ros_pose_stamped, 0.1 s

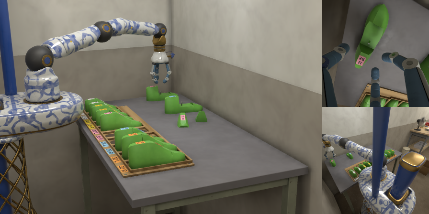R 666 236 960, -1 0 -100, -12 -99 0, 57, tips 0 -63 147, 20 12 147, -20 11 148. Base. Camera -111 -1886 1456, 33 90 -27, 94 -35 -2
pose: {position: {x: 0.6664, y: 0.2358, z: 0.9596}, orientation: {x: 0.998, y: -0.058, z: -0.003, w: 0.000}}
gripper: {position: 0.0570}
thumb: {thumb_x: 0.0000, thumb_y: -0.0633, thumb_z: 0.1469}
index: {index_x: 0.0202, index_y: 0.0117, index_z: 0.1474}
middle: {middle_x: -0.0200, middle_y: 0.0113, middle_z: 0.1478}
base: {forward: 0.0000, left: 0.0000, turn_left: 0.000}

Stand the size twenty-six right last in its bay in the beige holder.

gripper: {position: 0.0516}
thumb: {thumb_x: 0.0000, thumb_y: -0.0665, thumb_z: 0.1471}
index: {index_x: 0.0146, index_y: 0.0089, index_z: 0.1465}
middle: {middle_x: -0.0148, middle_y: 0.0083, middle_z: 0.1469}
base: {forward: 0.0000, left: -0.0001, turn_left: 0.000}
